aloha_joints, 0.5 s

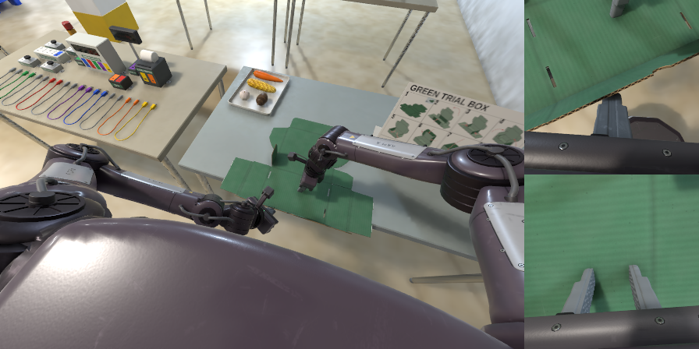R joints 78 10 -117 68 -52 3 62, 500 -17 816, 0 14 -99, 100 -1 0, 40. L joints 40 54 -100 125 2 -54 69, 337 64 860, 49 -29 -82, -50 -86 0, 0. Torso joints 814. Base. Camera 115 23 1508, 47 16 -87, 32 -95 0
[0.691, 0.942, -1.746, 2.190, 0.037, -0.946, 1.196, 0.00, 1.364, 0.177, -2.036, 1.191, -0.909, 0.055, 1.074, 0.36, 0.814, 0.000, 0.000, 0.000]

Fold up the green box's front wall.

[0.745, 0.803, -1.427, 2.009, -0.684, -0.860, 1.648, 0.00, 1.347, 0.172, -2.045, 1.177, -0.892, 0.053, 1.063, 0.36, 0.813, 0.000, 0.000, 0.000]
